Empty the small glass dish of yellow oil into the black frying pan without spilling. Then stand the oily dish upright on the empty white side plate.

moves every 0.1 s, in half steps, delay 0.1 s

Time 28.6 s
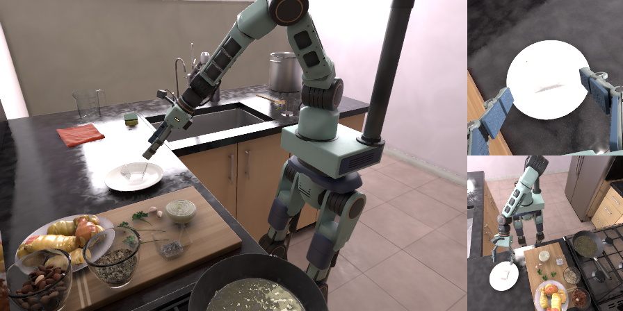C526 R430607481434574494491500600104e531496450

hold
hold
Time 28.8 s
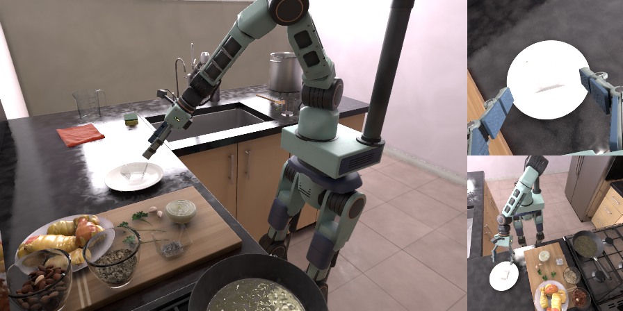C526 R430607481434574494491500600104e531495450

hold
hold
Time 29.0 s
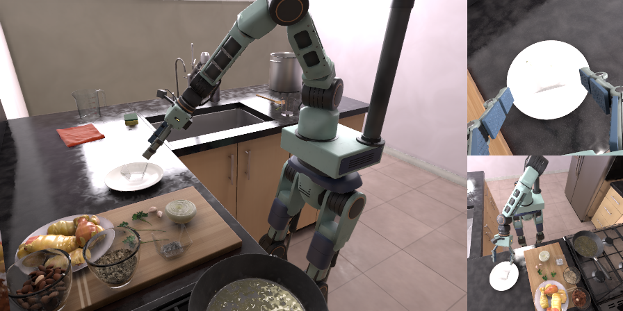C526 R430607481434575494491500600104e531495450

hold
hold
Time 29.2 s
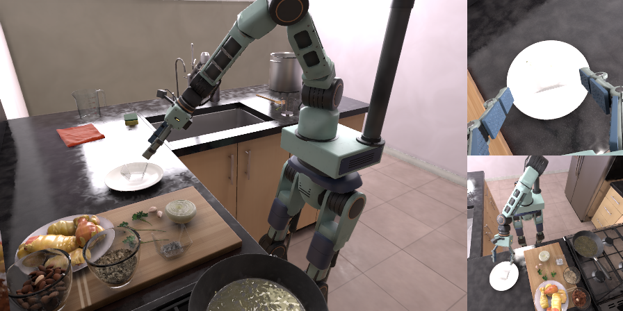C526 R430607481434575494491500600104e531496450

hold
hold
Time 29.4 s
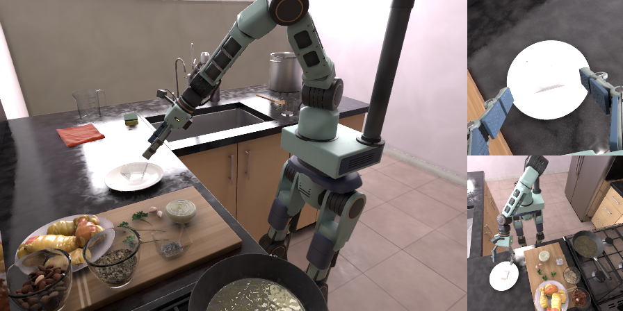C526 R430607481434575494491500600104e531496450

hold
hold
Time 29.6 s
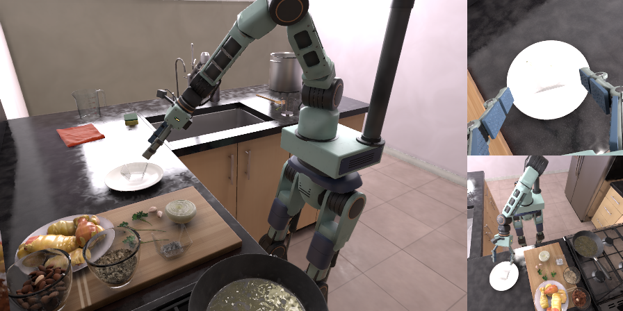C526 R430607481434575494491500600104e531496450

hold
hold
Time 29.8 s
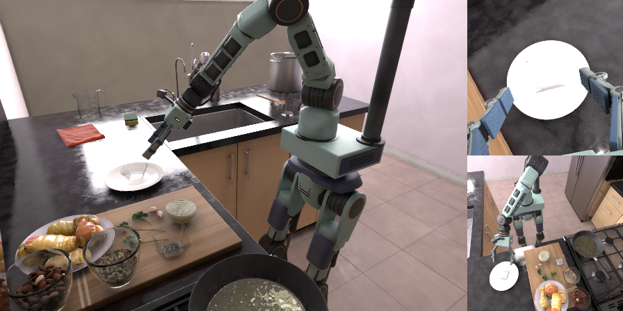C526 R430607481434575494491500600104e531496450

hold
hold
